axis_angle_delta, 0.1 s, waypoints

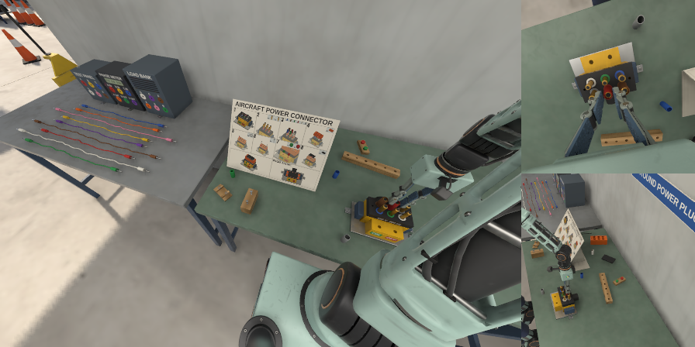R 393 -185 139, 1 1 -100, -1 100 1, 23. Base. Camera -11 159 656, 55 20 -81, 33 -94 0

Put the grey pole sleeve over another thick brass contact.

position: -1.3 0.6 3.0
base: 0.0 0.0 0.0
